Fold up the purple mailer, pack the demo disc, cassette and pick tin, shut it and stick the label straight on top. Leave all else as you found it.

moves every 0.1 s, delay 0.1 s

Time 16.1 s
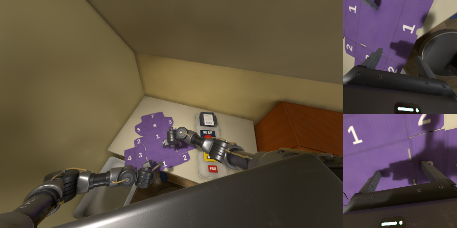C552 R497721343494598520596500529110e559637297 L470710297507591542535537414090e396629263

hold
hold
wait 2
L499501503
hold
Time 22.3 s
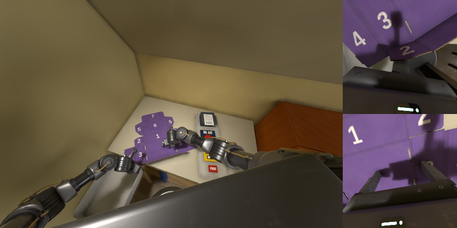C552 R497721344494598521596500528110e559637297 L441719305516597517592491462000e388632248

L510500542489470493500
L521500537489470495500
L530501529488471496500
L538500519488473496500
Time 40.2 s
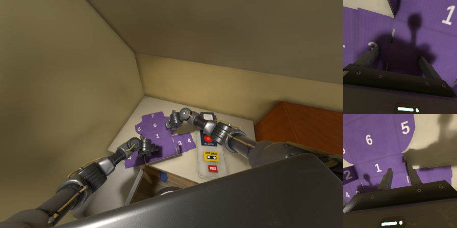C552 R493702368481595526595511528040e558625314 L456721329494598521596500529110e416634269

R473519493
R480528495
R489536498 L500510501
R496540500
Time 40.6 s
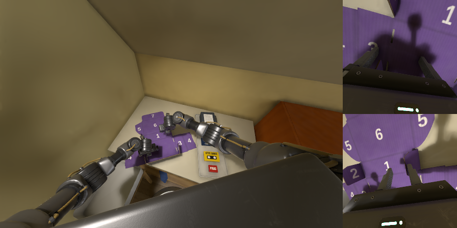C552 R485710365481595525595512528040e549626312 L456721328494598520596500529110e417634268

R496532501
R497521500 L500510501
R499508501
R503493503
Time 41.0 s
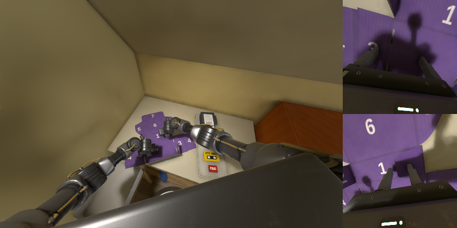C552 R484718365480595525595512528040e543626311 L456721328494598520596500529110e417634268

R509484505499500499500e517498507
R518483512497500496500
R525489519494500492474
R527497523492500490500
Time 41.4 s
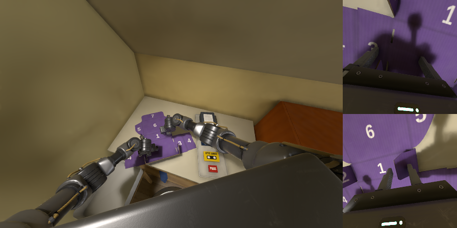C552 R490713368485596522596508528040e546623315 L456721328494598520596500529110e416634268

R525501524491499489500
R519502517493499491500
R509501508
hold
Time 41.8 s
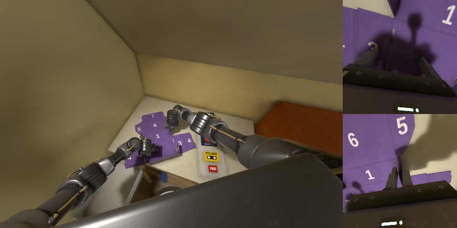C552 R498712374496599513596500529014e534612320 L457721328494598520596500529110e417634268

hold
hold
hold
hold
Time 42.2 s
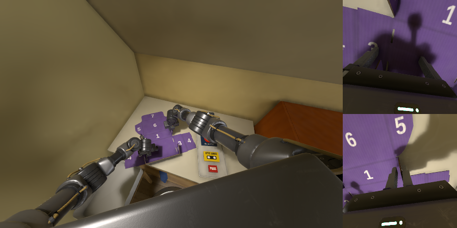C552 R497712374496599513596500529014e534612321 L456721328494598520596500529110e416634268

hold
hold
R500502502500500500496
hold
R500502502500500500497
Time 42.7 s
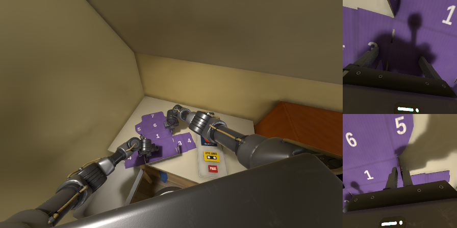C552 R497712374496599514596500529010e534612320 L456721328494598520596500529110e416634268

R500502502499500500497
hold
R499501502500500500497
R500499502
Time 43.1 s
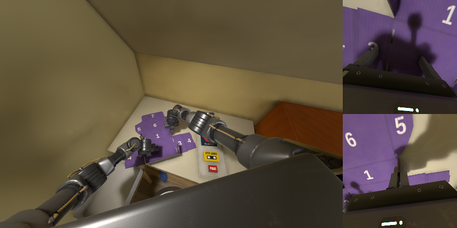C552 R497713374496599513596500529003e534612321 L456721328494598520596500529110e416634268

R500494497502500501500
R502488488503500501500e545516499
R505486478504500501500
R506487471503499502505 L499511501
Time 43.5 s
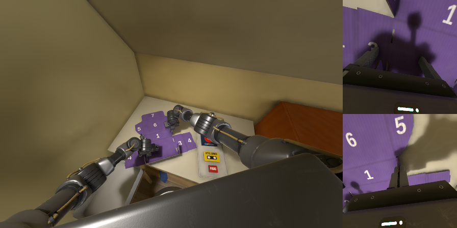C553 R499710372496598519596499528003e549618319 L457721328496598520596498528109e416634267

R506491467502499503505
R506496465501498502500
R505504467502498502500
R505510469503498502500
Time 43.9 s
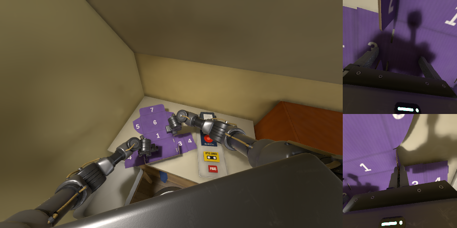C552 R502707361494596526596499527003e563625313 L456721328495598520596499527109e416634268

R504519474
R502528479498498501500
R501533486496498500500e495505495
R499534493
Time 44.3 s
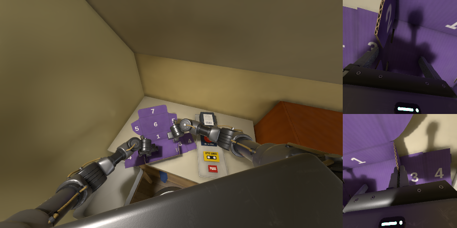C552 R504712353493595529596499527004e567629309 L456722329494598521596500527109e416634269

R498532499496498500505
R497529502
R498521503497499500500
hold
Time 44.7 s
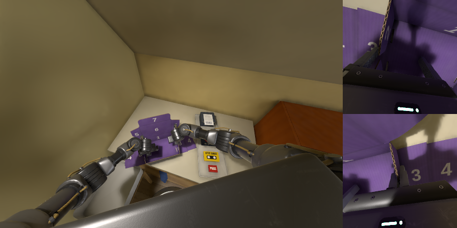C552 R504721351493596527596499528003e565630308 L456721329494598521596500529109e416634269

R499502503500500500500 L499502503
hold
hold
hold
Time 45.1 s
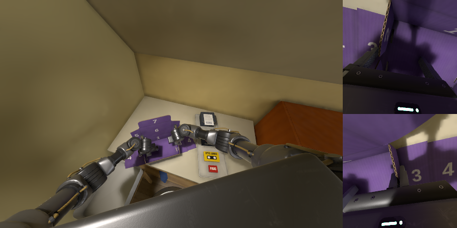C553 R504721350493596526596500528003e566630307 L457721328494598520596500529110e417634267

L500502500
R500503500500500500490 L500499500501500500500
R500506500500499499500 L500489498504500501500
R500508500499499499500 L500475497508501502500
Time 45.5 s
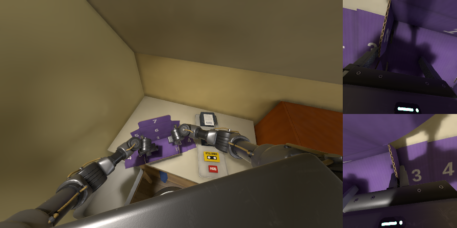C553 R504721350493596526596500528003e565630307 L456721328494598521596500529110e416634266

R500509500 L499460497510501503500
L496452499511501503500
L487452499510500501500e472499484
L474460496509500499460e464497481
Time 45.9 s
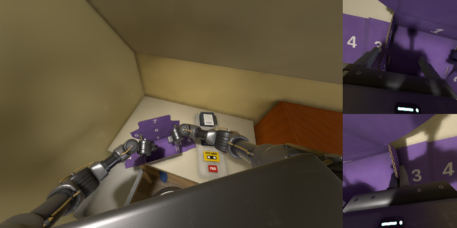C552 R504721351493596526596500528003e565630308 L456705328491594534596500528110e406635261

L458476492507500497460
L446492489504501495460
L440502487502501493460
L442509487499501493460e450479471
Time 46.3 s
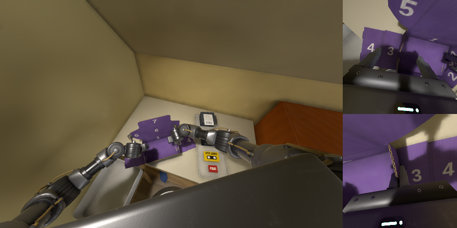C552 R504721351493596526596500528003e565630308 L440697323495591542596493527083e387630250

L446521488494500494468e466483483
L453533490488500496500e483489496
L461539491485500497500
L471534493487500498500
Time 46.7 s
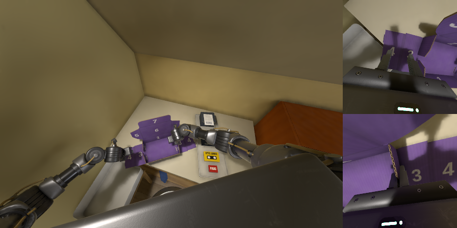C552 R504721351493596526596500528003e565630308 L420706318502594533595488528044e378626247

L484521495492500499500
L494509498496500500500
L499502501
hold
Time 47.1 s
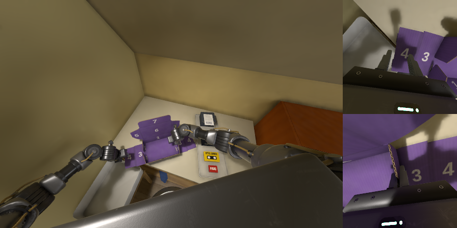C552 R504721351493596526596500528003e565630308 L414713316504597523595490529044e379626249

hold
hold
L499510503
L500518505
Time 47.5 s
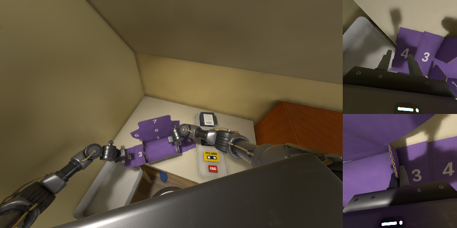C552 R504721351493596526596500528003e565630308 L414714316503597523595490529044e379626249

L500520505
L501515504
L500512502
L502511502
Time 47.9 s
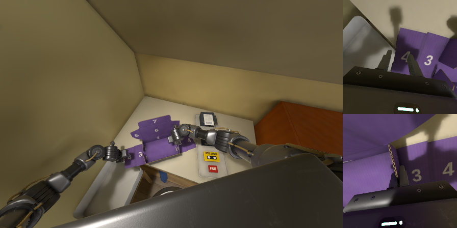C552 R504721351493596526596500528003e565630308 L414719317503597523595490529044e382628250

L508507503
L513503505
L510501504
L505500503
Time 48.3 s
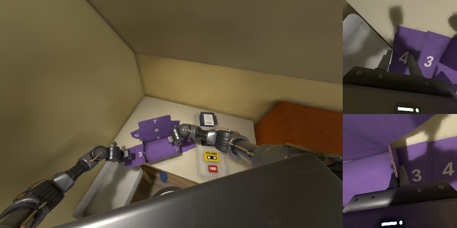C552 R504721351493596526596500528003e565630308 L417721318503597523595490529045e385629251

L505496503
L505490503
L507483504501500498500
L510479505501500497500
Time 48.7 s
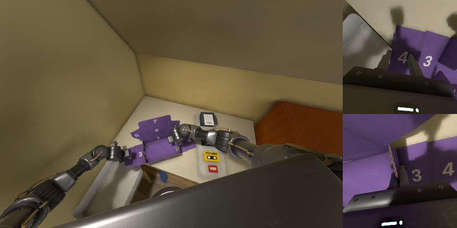C552 R504721351493596526596500528003e565630308 L417719318502597523595491529045e384628251

L515476507502500494500e493495501
L521475509503501490500
L527476511504501486500
L532479512505500483500
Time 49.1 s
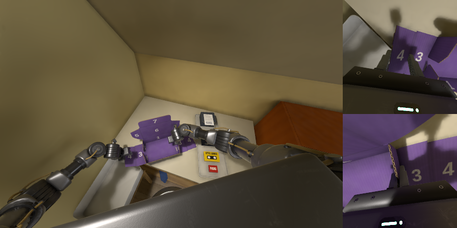C552 R505721351493596526596499528003e565630308 L421709319508596525594484529046e381626251

L537485513506500479500
L538492513507501478500
L530506511505501485500
L517518507502500495500
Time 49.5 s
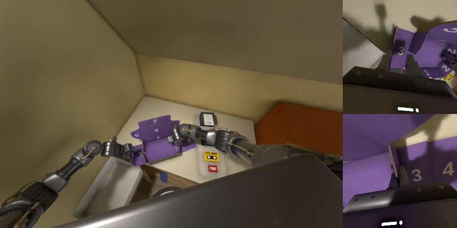C552 R504721352493596526596500528003e564630308 L433702323530590532588461526043e381628249

L500528502497500510500
L486536498493500521500
L485525499492500525500
L486519497493499524460
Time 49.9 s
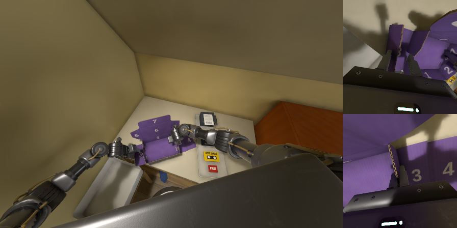C553 R504721351493596526596500528003e566630307 L434711323517595527593475528044e389630253

L490512499498499518460e511500513
L493507502504500512460
L495504504508500507464
L496503504510500506500
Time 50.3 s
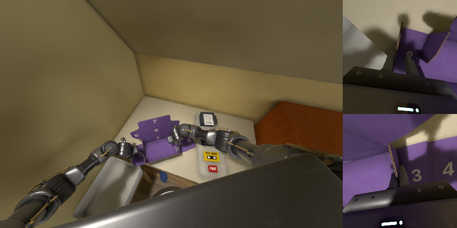C553 R504721351493596526596500528003e565630308 L429715322496596527596496529014e390630255

L498503504510500505500
L502500505509500504500
L503490504507500501500
L506478504505500498500
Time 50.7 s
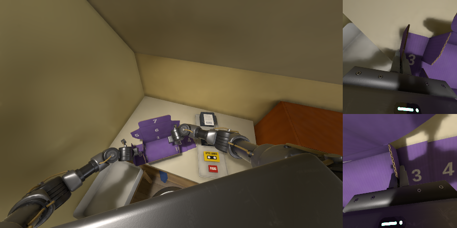C552 R504721351493596526596500528003e565630308 L428715323488592537596500529003e388630253

L511469506504501496500
L517468508504501495500
R500509500 L524470510504501494500e501499502
L530474512504501494500
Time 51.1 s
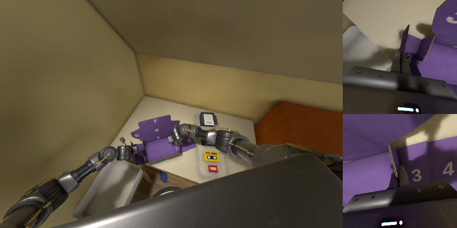C552 R504721351493596526596499528003e565630308 L432704324492592539595496530003e388630252

L535480513504501494500
L535487513504501493500
L525495510
L513501507
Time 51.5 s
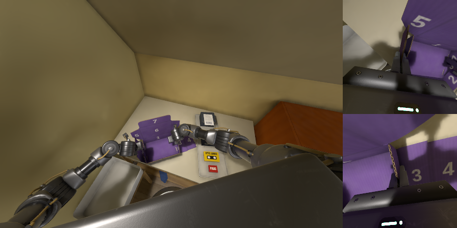C552 R504721351493596526596500528003e565630308 L442696328497591541595490529002e393632255

L504504504
hold
hold
hold
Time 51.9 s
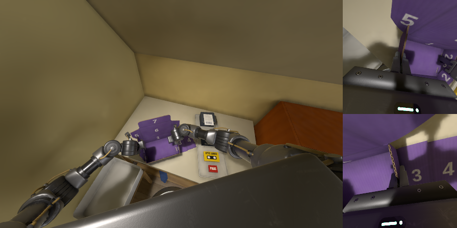C552 R504721351493596526596500528003e565630308 L444695328499591542595488529002e393632255

hold
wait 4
L487496497502500496516
L473488491503500492500e465489478
R500509500499499499500 L458478486503501488500e451481470
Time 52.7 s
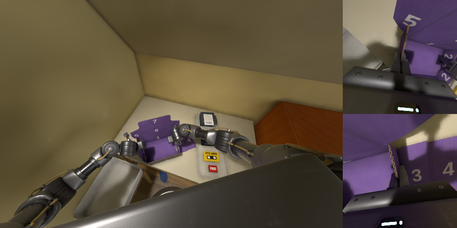C553 R503721351491596526596501529003e565630307 L439694326503590543594483529009e387631251

L451477484501501485540
L447490485500502483540
L449507487499502481538
L456526488499503479500
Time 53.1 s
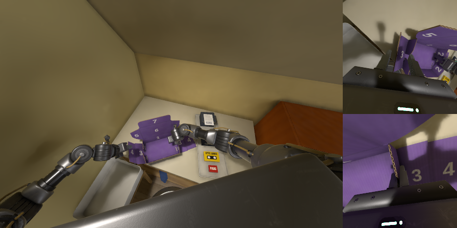C552 R504721351493596526596500529003e565630308 L421689320523587544589463527061e370622237

L466538490500503478500
L480545494500504479500
L496542498501503480500
L515528505502502481500
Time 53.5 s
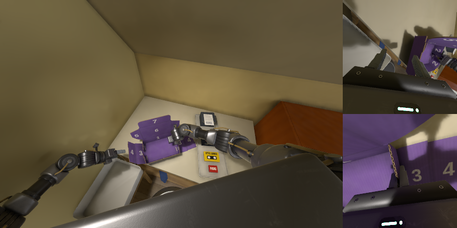C552 R504721351493596526596500529003e565630308 L412704317548577542577440523070e370623233

L529513509504501482500
L537501512505500482500
L538498512505500482500
L538496513505500483500
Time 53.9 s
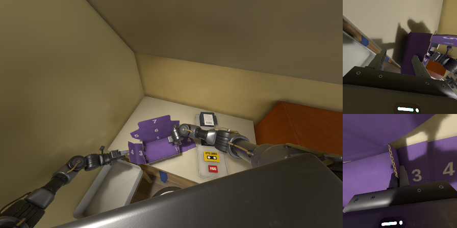C552 R504721351493596526596500529003e565630308 L424707320565560546559422518070e378629237

L538495513505500485500
L538495513504500488500
L537496512502500491500
L536496512
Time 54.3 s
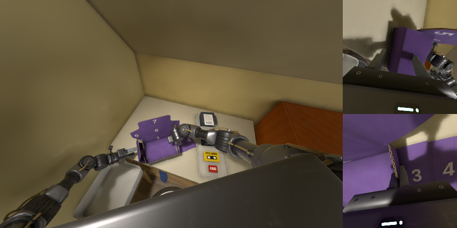C552 R504721351493596526596500529003e565630308 L439705324575545549545412513070e386633241

L534497512500500500500
L527500510498500508500e507503502
L518502507495500515500
L508502504493500520500
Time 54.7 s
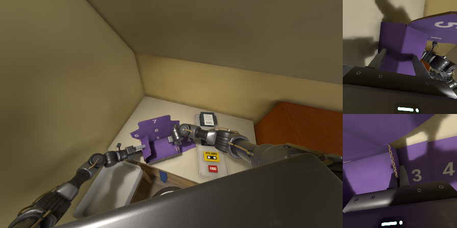C552 R504721351493596526596500529003e565630308 L449704328571552548552416516070e390635242

L504503503493500522485
L501503502493500523500
L500504502493500523500
L499507501493500522500
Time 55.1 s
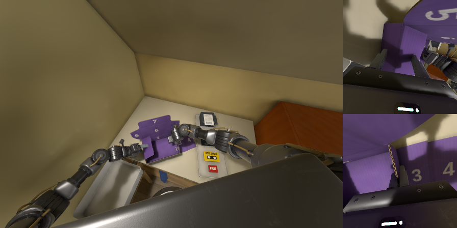C552 R504721352493596526596500529003e564630309 L451703329553574543573435522057e389634246

L496511501492500521500
L497512501494500515500
hold
hold
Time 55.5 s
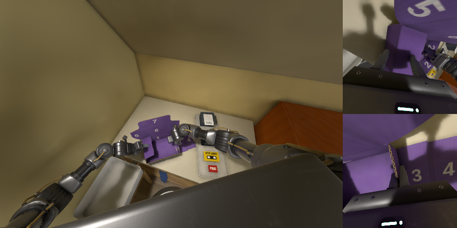C552 R504721352493596526596500529003e564630309 L450702329539584538583450524057e390633250

hold
hold
R501509500499499499528
hold
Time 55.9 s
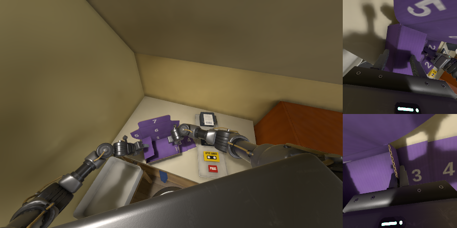C552 R504721352493596526596500529003e564630309 L450702329539584538583450524057e390633250

hold
hold
R497509499
hold
